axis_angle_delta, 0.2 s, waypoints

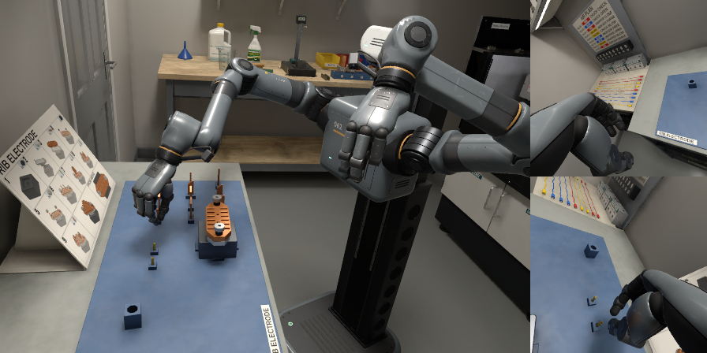R 710 -16 110, -1 0 -100, 91 43 -1, 0, tips 18 36 122, 24 55 123, 6 44 73, -13 40 65. L 474 355 375, -1 1 -100, -88 -47 1, 35, tips 17 -21 124, 26 -72 125, 6 -72 124, -13 -40 67. Base. Camera 938 779 650, -49 -74 -45, -85 51 9

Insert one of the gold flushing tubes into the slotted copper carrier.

right position: 0.9 0.1 -1.7; rotation: 0.13 -0.22 -0.97 2.3; gripper: 0.5; thumb: -0.1 -0.3 0.1; index: 0.1 0.7 0.2; middle: 0.0 0.0 0.2; ring: 0.0 0.0 0.1
left position: 0.1 0.0 0.0; rotation: -0.64 -0.58 -0.51 0.6; gripper: 3.5; thumb: 0.0 0.0 0.0; index: 0.0 0.0 0.0; middle: 0.0 0.0 0.0; ring: 0.0 0.0 0.0
base: 0.0 0.0 0.0
